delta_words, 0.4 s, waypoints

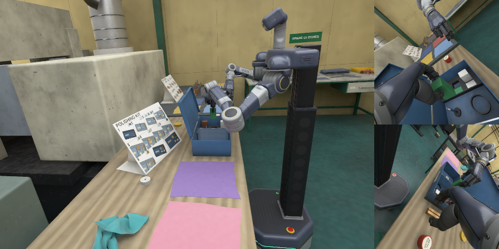R 294 411 1572, -9 100 2, -18 0 -98, 37, tips 15 20 124, 24 73 125, 6 73 125, -10 40 66, -21 39 59. L 139 411 1350, -3 97 25, -10 24 -96, 26, tips 15 -24 124, 24 -66 125, 7 -66 125, -11 -43 56, -22 -42 51. Base. Camera 603, -3 35 94, 100 8 0

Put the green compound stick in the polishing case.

R right 0 open 1t501500500i500500500m500500500r500500500l499500499 L right 11 down 6 away 67 tipaway 0 close 14t501483495i499507498m499507497r500501500l501501500 B500500500
